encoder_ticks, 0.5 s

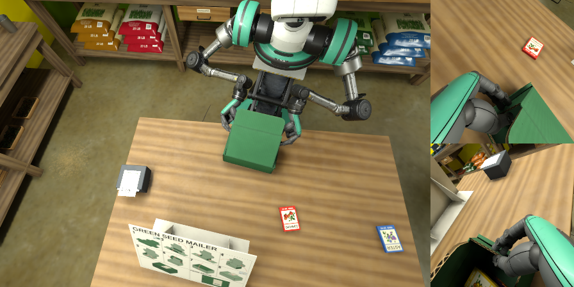R joints 43 47 -52 139 0 -92 156, 510 -118 899, 74 51 -45, 42 -86 -29, 2, tips 16 37 124, 25 53 126, 7 54 126, -10 43 56, -22 42 51. L joints 55 39 -49 133 24 -109 153, 501 100 910, 58 -50 -65, -29 -87 40, 10, tips 17 -33 125, 25 -58 127, 8 -58 126, -10 -43 56, -22 -42 51. Torso joints 179. Base. Camera 958 0 1778, -37 -17 -91, -35 94 -4
2533,2584,1461,3624,2046,1003,3827,2,16,37,124,25,53,126,7,54,126,-10,43,56,-22,42,51,2671,2486,1491,3567,2315,808,3788,10,17,-33,125,25,-58,127,8,-58,126,-10,-43,56,-22,-42,51,179,0,0,2048

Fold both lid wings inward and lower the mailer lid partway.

2532,2583,1463,3623,2054,1010,3822,0,20,52,119,21,40,122,6,48,123,-10,43,56,-21,42,51,2697,2621,1662,3496,2835,908,3721,29,15,-25,125,24,-69,125,7,-68,125,-10,-40,65,-21,-39,58,179,0,0,2048
